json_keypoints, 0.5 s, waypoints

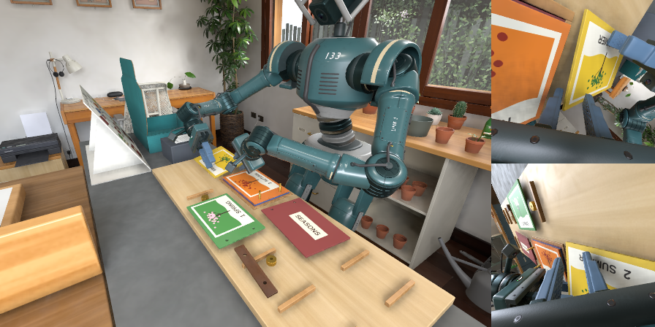R 474 -104 55, 1 77 -64, 0 -64 -77, 29. L 388 -54 51, -16 -76 -63, 14 -65 75, 30. Base. Camera 810 628 423, -49 -76 -43, -83 55 -1
{"right": {"points": [473.2, -196.1, 132.1, 474.2, -88.2, 74.1, 474.4, -119.5, 36.6]}, "left": {"points": [407.5, 36.8, 126.8, 391.7, -70.6, 69.8, 384.6, -37.9, 32.3]}, "base": [0.0, 0.0, 0.000]}

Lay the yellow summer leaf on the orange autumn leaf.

{"right": {"points": [473.1, -195.4, 128.1, 474.0, -87.4, 70.0, 474.1, -119.6, 31.7]}, "left": {"points": [407.7, 30.9, 124.2, 389.8, -66.7, 56.0, 386.9, -53.7, 41.0]}}
